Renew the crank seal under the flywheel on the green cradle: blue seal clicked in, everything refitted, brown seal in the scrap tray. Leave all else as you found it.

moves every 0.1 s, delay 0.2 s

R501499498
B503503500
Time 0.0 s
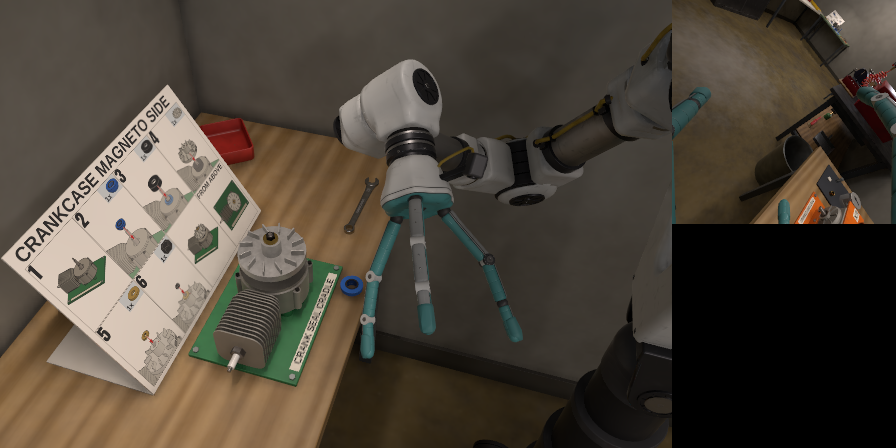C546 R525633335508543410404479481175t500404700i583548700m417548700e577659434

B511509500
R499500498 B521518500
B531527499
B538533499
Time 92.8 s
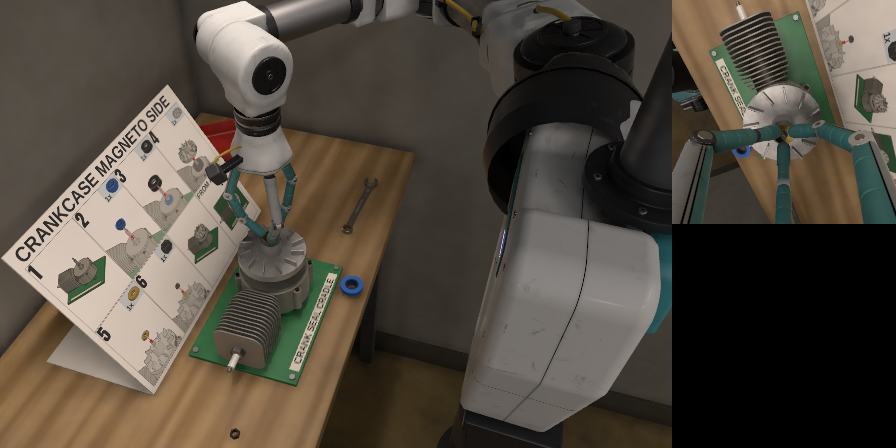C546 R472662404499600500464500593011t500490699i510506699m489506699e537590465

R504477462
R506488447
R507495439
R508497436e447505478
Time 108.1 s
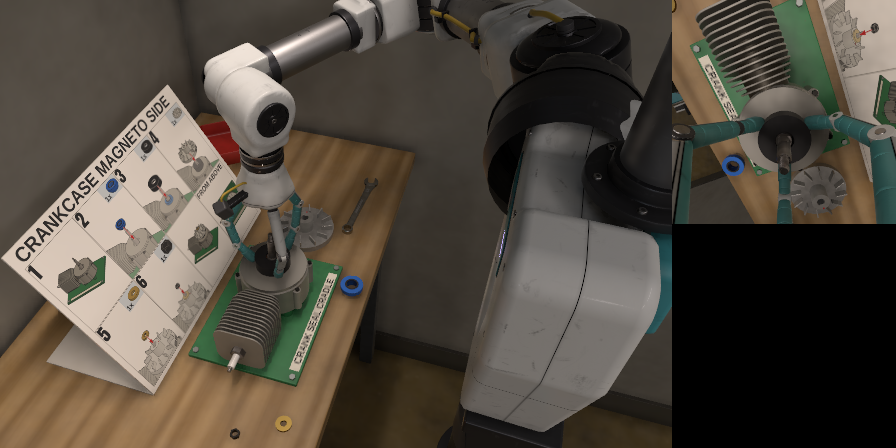C546 R472677404499600500464500593051t500470698i528516699m472517699e537595464

R501448499
R502443503
R504452520
R506467539
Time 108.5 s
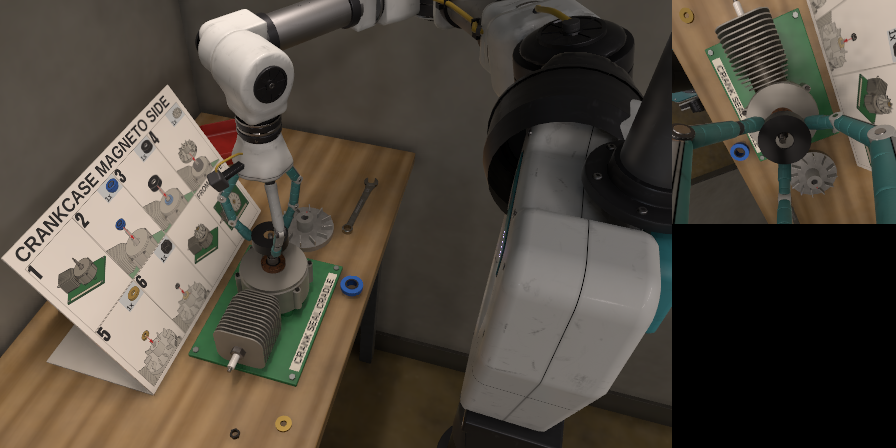C546 R473662404499600500464499593051t500470698i528516699m472517699e537590465

R508482555
R509492562
R509497564
R509499564
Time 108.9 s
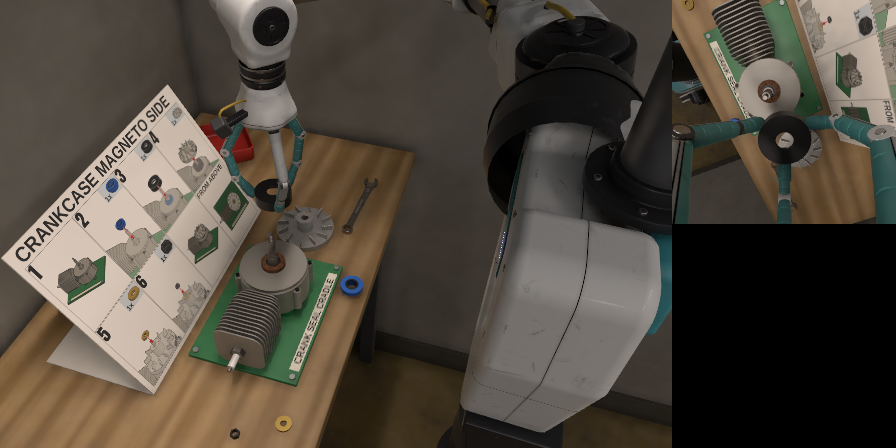C546 R475653421499600500464500593051t500470698i528516699m472517699e550585467

R509499564
R508499564
R508499564
R509501564
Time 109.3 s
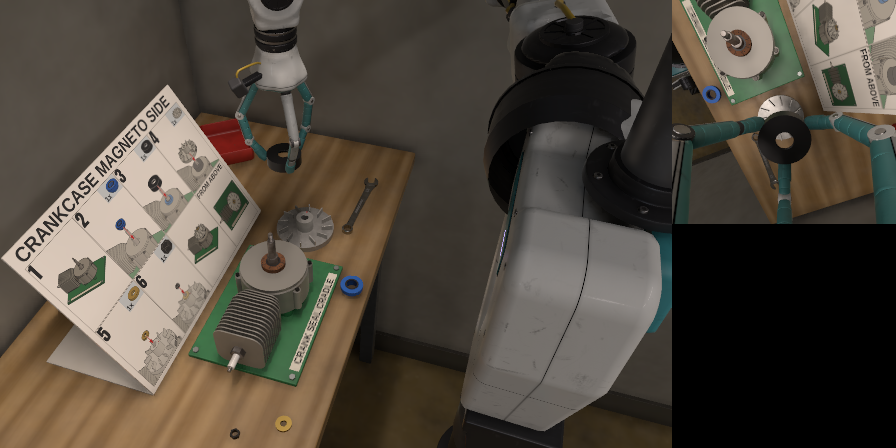C546 R477653443499600499464500593051t500470698i528516699m472517699e563583467

R509507562
R508517558
R507533547
R505547534
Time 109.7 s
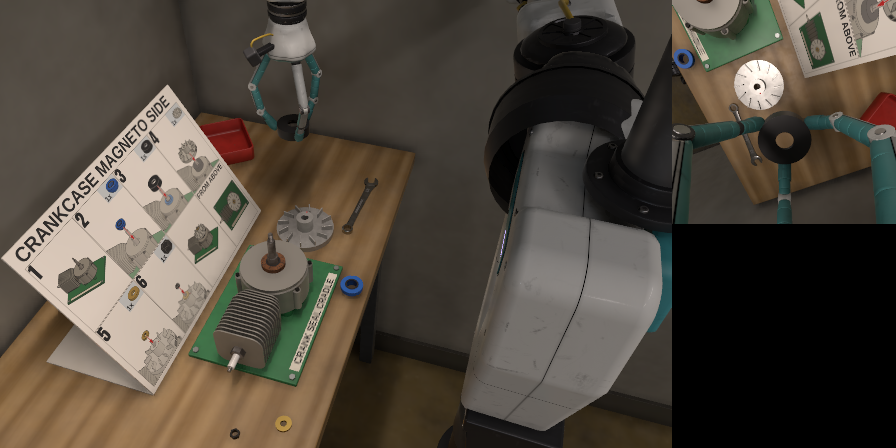C546 R480656465499600499464500593051t500470698i528516699m472517699e569582467

R503557519
R502561508e494508501
R501563501
R501561498
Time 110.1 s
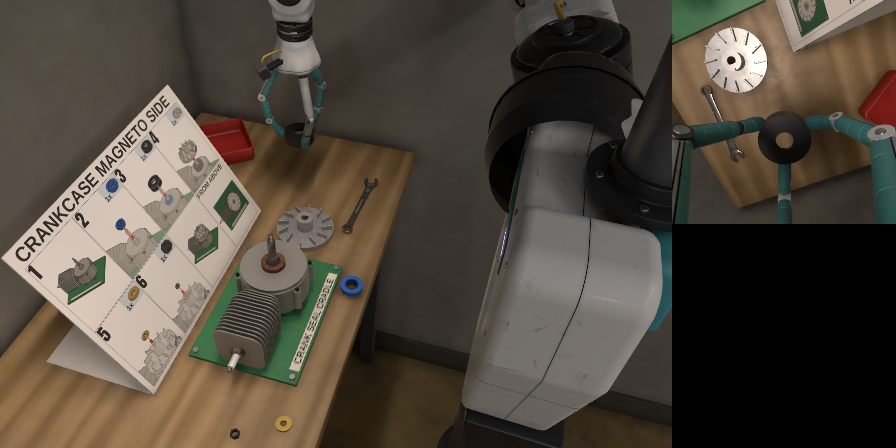C546 R481675475500600499464500593051t500470698i528516699m472517699e569585467

R501554498
R501546498
R501534498
R501524498
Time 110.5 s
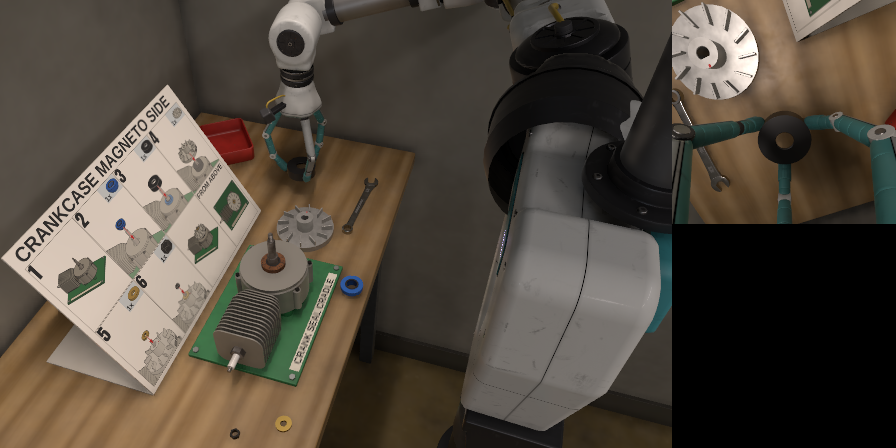C546 R481694475500600500464500593051t500470698i528516699m472517699e564589467

R501512498
R501505499t500514497i480489495m520488495
Rt500505499i493496499m507496499
Rt500499500i501500500m499500500
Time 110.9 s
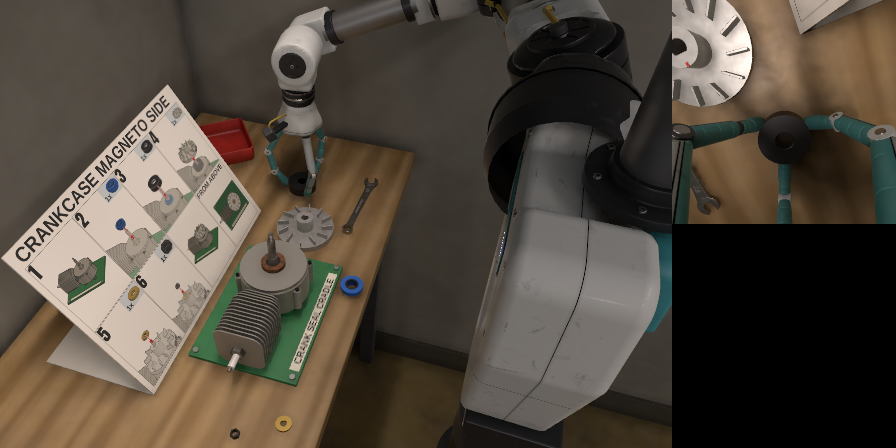C546 R481701475499600500464500593051t500469699i528516699m472517699e563591467

Rt500499500i501501500m499500500
Rt500498500i501501500m498501500
Rt500498500i501501500
Rt500496500i503501500m497502500
Rt500497500
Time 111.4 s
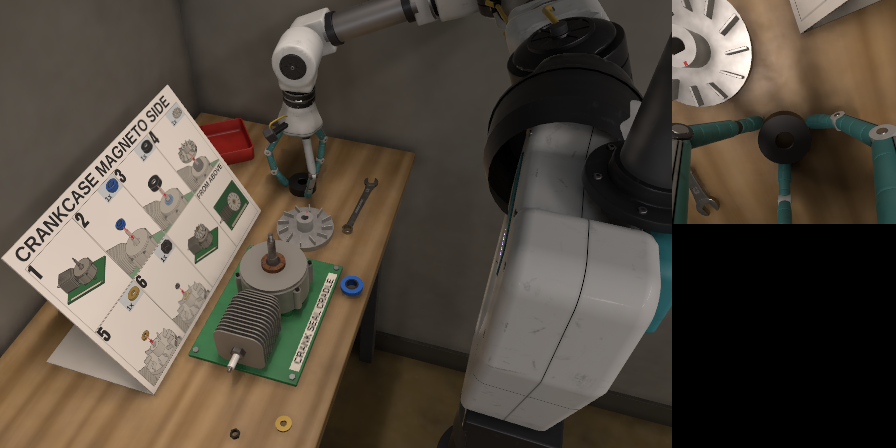C546 R481701475499600500464500593057t500466699i530518699m469519699e563591467

Rt500497500i502501500m498501500
Ri501501500m499500500
Rt500498501i501501500
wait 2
R500485498
R500470498
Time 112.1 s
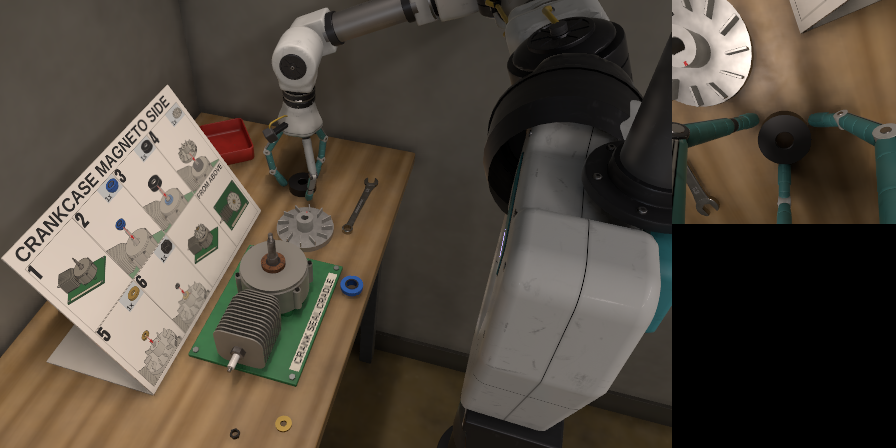C546 R481701475499600500464500593064t500461700i533519699m467520699e563591467

R500453499
R501444499
R501437498
R501434497
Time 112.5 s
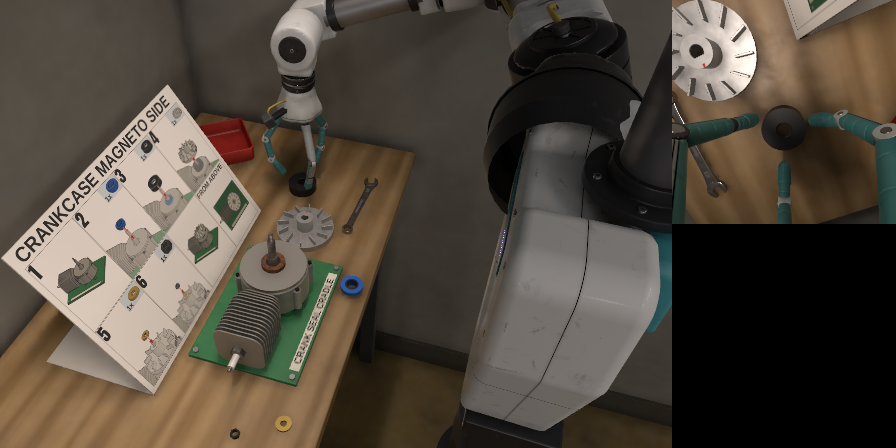C546 R481688475499600500464499593064t500461700i533519699m467520699e566588467

R500434490
R498437482t500503500i498499500m502498500
R496446467t500505500i496498500m504497500
R495458454501500500500t500505500
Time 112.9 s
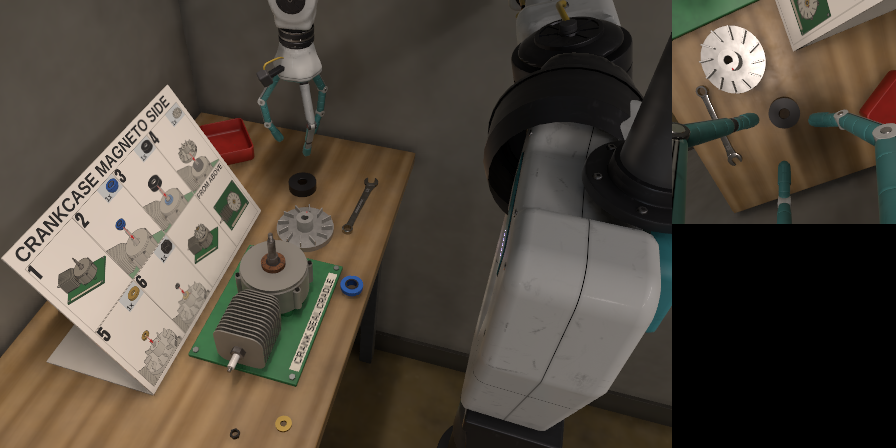C546 R480664471498600500464499593062t500463700i532519699m468519699e570583467

R494473442t500502500i499499500m501499500
R493485436502500500500t500509498i490494498m510494498
R493493433t500501500i498499500m502499500e480502502
R493497432501500500500t500506499i493496499m507496499e477502502
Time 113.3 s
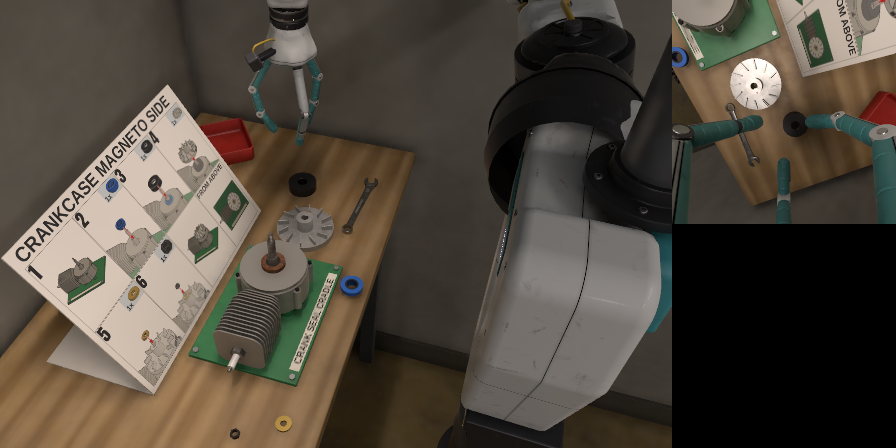C546 R478655452498600502464497593046t500471699i525515698m475514698e568583467

R493498432t500496501i504502501m496503501e474502502
R493499432501500501500m497502501
R493499432
R493499433
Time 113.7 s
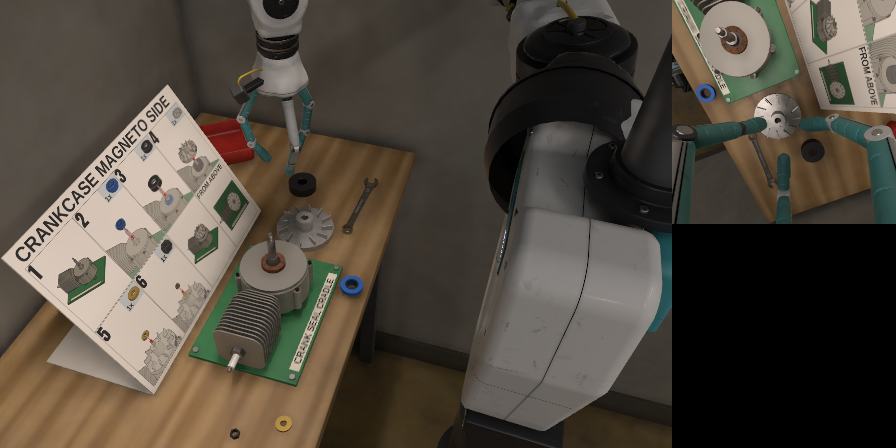C546 R476655432498600504464496593049t500469699i526515699m474515699e557584467

R493499438500500500500
R494501445501500500500
R496508458
R498517470
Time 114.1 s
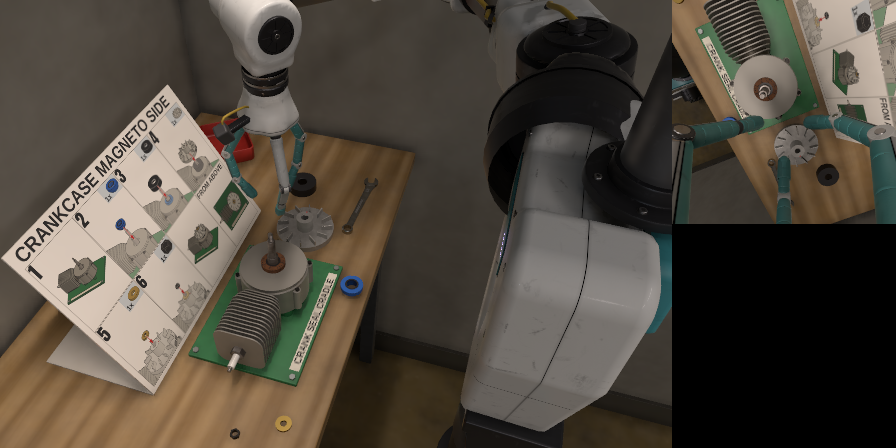C546 R473655409497600505464494593052t500468699i528516699m472516700e541587466

R500524484
R500529492
R501531497
R501532499
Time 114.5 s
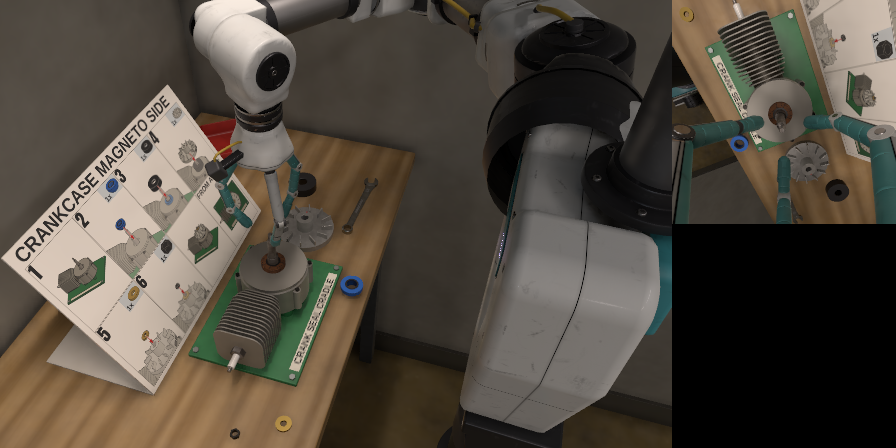C546 R473664404497600505464494593052t500468699i528516699m472516700e534591464

R501532499
R501531499e505508500
R501527498
R500521498
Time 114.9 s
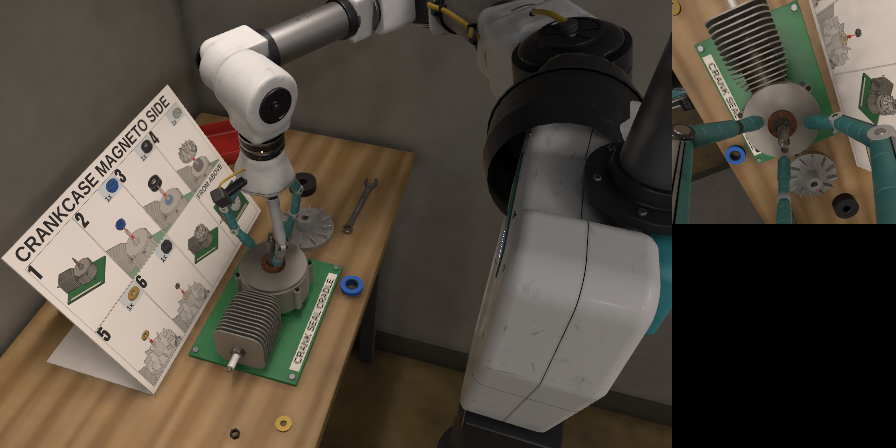C546 R473674404498600505464494593052t500468699i528516699m472516700e535595464

R501512498
R500505499
hold
Rt500503500i498499500m503498500
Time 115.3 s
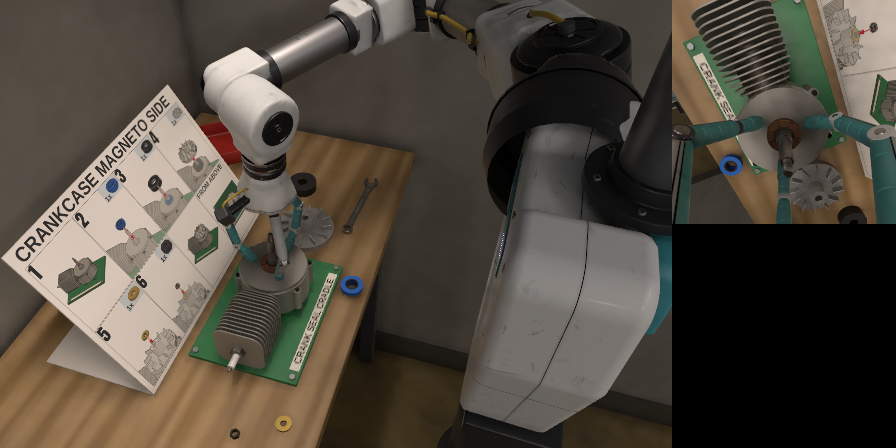C546 R473680403497600505464494593052t500468699i528516699m472516700e535596463

Rt500505500i496498500m505497500
Rt500505500
Rt500505500i496498500m505497500
Rt500505500i496498500m505497500
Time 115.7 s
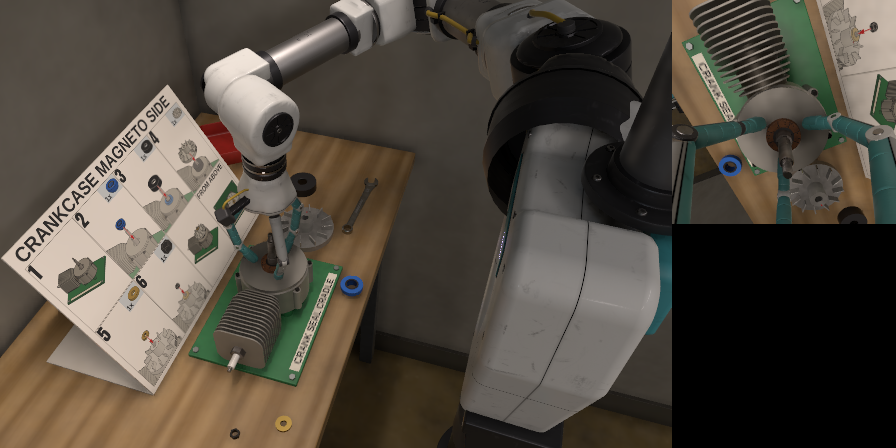C546 R473680404497600505464494593042t500473699i524514699m477513700e535596463

Rt500505500
Rt500501500i496498501m500500499
Rt500499499i496498500m500500499
Rt500506498i495497498m508495497
Rt500517495i483490493m522487493
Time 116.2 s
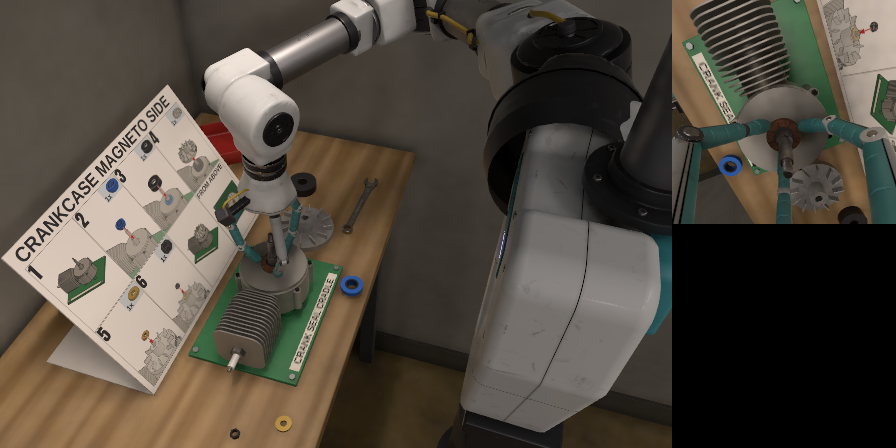C546 R473680404497600505464494593037t500475699i520512700m478513699e535596463

Rt500523494i475485490m529484490
hold
Rt500522493i475485490m528484489
Rt500523492i474484489m530483488
Rt500518494i478486491m525485490
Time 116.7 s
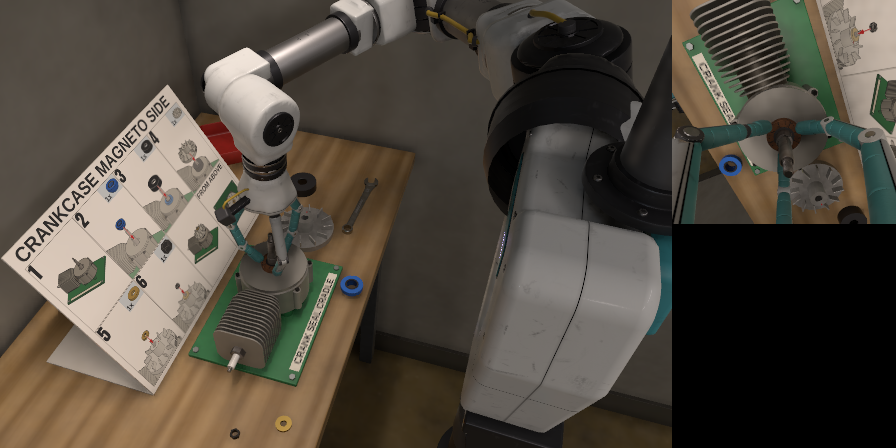C546 R473679403497600505464494593026t500483697i517511698m482511699e535596463

Rt500517494i476485490m526484489
Rt500518494i475485489m528483488
R500501499t500519493i474484488m529482487
R500499499t500520493i472483488m530482487
R500497499t500521493i471482487m531481486
R500495499t500522492i470482486m533480485
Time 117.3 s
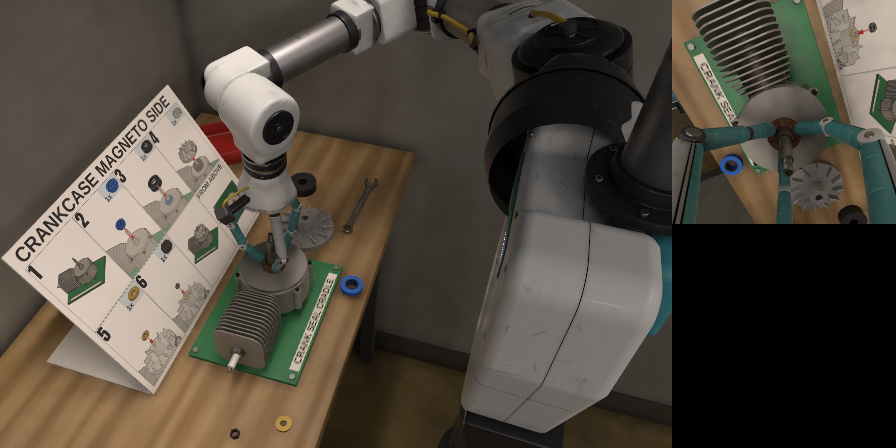C546 R473679403497600505464494593026t500482697i517510698m482511698e535596464

R500493499t500524491i468481485m534480484
R500491499
R500489498
R500492498
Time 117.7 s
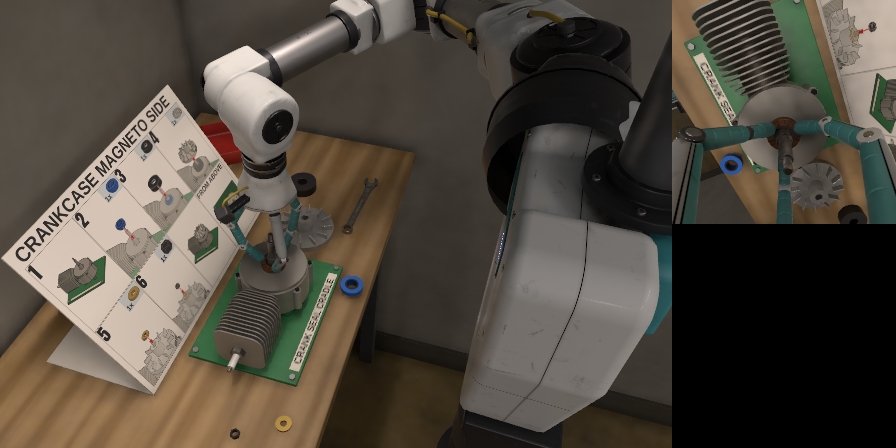C546 R473678404497600505464494593025t500483697i517509698m484511699e535596464

R500494498t500520493i472485488m529482487
R500493498t500516494i477487490m524485489
Rt500519493i473485488m528483487
Rt500522492i470483486m531481485
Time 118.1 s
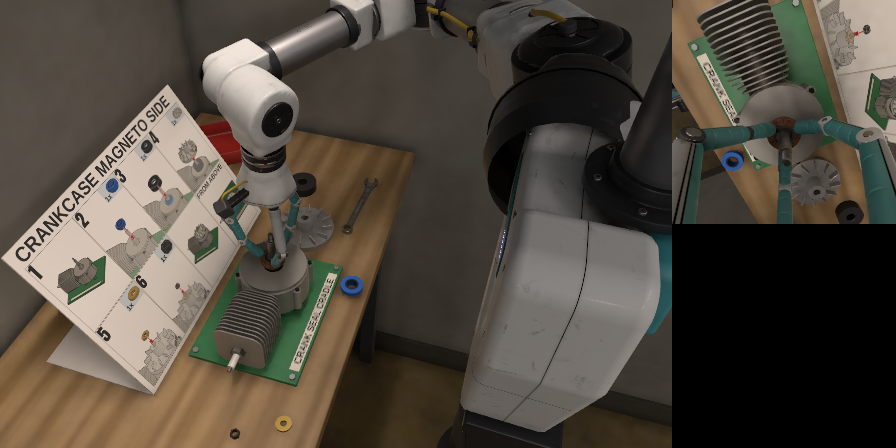C546 R473676404497600505464494593025t500483697i517509698m484511699e535595464

R500497499t500523491i468482485m533480484
hold
hold
R500499498
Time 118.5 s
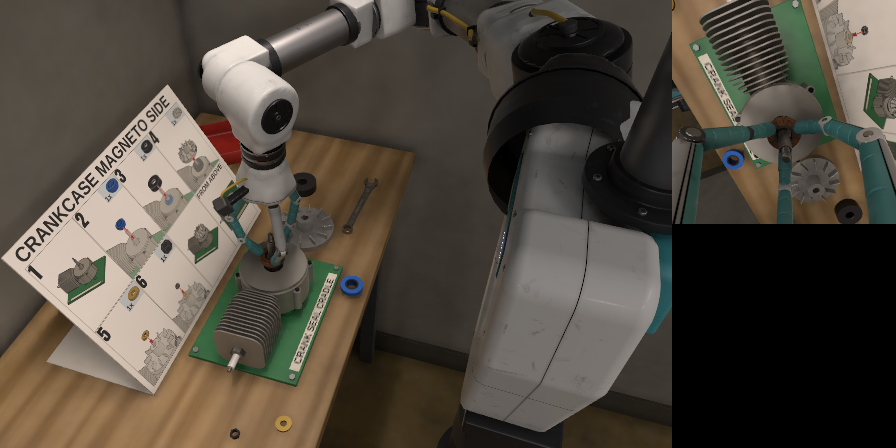C546 R473675404497600505464494593025t500482697i517509698m484511699e535595464

R500497498
R500489498
R500478498
R500464498
R500453500
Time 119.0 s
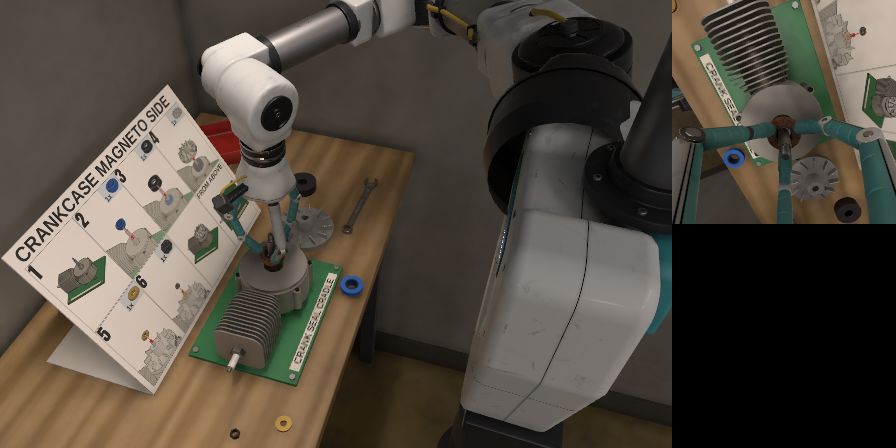C546 R472671403497600505464494593025t500482697i517509698m484511699e535594464

R499448507500503500500t500516495i477487491m524485490
R496449517500506501500t500515495i478488491m522486490
R490464534500514502500
R485481549500520502500
